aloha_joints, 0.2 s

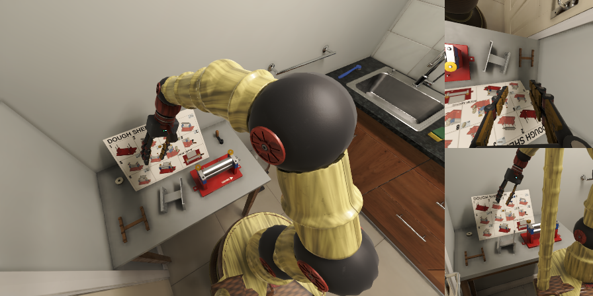R joints -21 -6 34 93 34 60 -13, 464 308 1156, -12 47 -88, -24 84 48, 52. Torso joints 252. Base. Camera 44 171 1732, 54 -18 -82, -31 -95 0
[-0.363, -0.097, 0.598, 1.619, 0.587, 1.042, -0.220, 0.39, 0.252, 0.000, 0.000, 0.000]

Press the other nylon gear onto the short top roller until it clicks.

[-0.515, -0.017, 0.576, 1.537, 0.457, 0.995, -0.180, 0.39, 0.252, 0.000, 0.000, 0.000]
